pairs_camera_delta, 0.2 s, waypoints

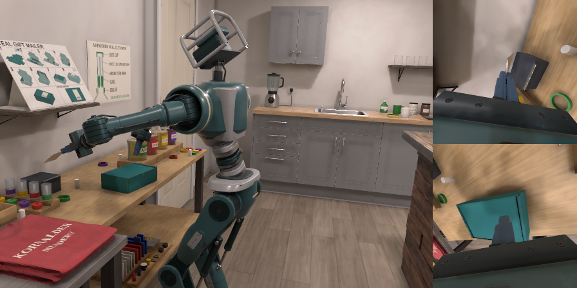R -403 46 1875, -26 96 -12, 36 21 91, 0. L -651 28 1600, -87 30 39, 36 93 7, 0. Base. Camera 574, 4 -98 -20

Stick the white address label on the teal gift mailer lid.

R: position x=+0 y=+0 z=+0 grip=+1 | L: position x=+49 y=-31 z=+23 rotation rx=+0.7 ry=+0.8 rz=+1.4 grip=-1 | base forward=+0 left=+0 turn_left=+0.0
